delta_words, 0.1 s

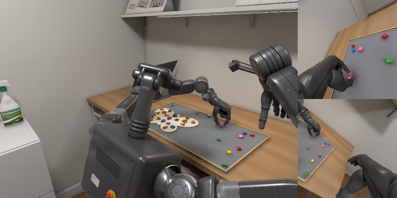R 353 317 597, 0 100 0, 77 0 63, 96, tips 15 -12 123, 21 106 124, 4 106 125, -13 107 122, -28 104 102. L 336 528 981, 0 100 1, -98 0 22, 9, tips 15 -29 124, 16 -62 125, 7 -44 68, -10 -40 60, -21 -39 54. Base. Camera 561, -2 36 93, 100 6 0

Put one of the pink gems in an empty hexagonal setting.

R near 1 L left 18 up 26 away 6 cw 1 close 9t500493499i501506498m500500497r500499499l500499498
